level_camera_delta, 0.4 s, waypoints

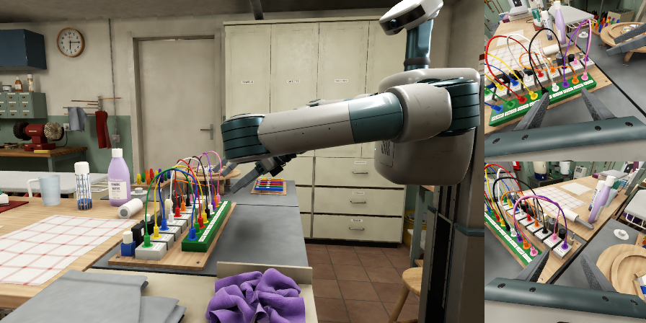R -95 248 1302, -69 63 -36, -46 0 89, 80. L -9 250 1049, -72 63 30, 38 0 92, 80. Base. Camera 387, 0 16 99, 100 0 0

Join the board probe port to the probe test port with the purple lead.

done
